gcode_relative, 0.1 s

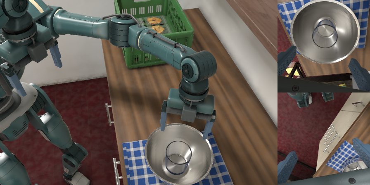R 285 47 1251, 0 0 -100, 0 100 0, 110. L 636 194 1111, 5 -17 -98, 94 35 -1, 105. Camera 748 -182 1701, -38 54 -75, 83 56 -1

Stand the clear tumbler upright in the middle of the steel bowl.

M2
